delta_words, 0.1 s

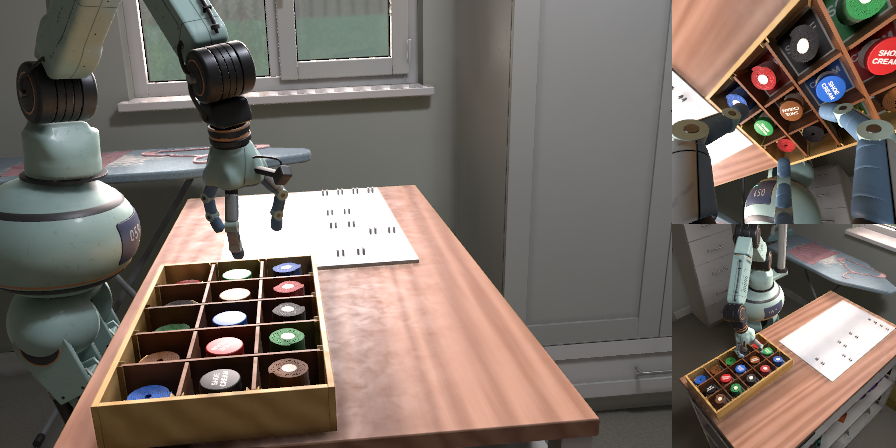R -156 308 956, 1 98 21, -89 10 -43, 89, tips 0 -52 147, 46 26 146, -45 26 147. Base. Camera 475, -1 30 95, 100 4 0

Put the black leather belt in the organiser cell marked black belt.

done
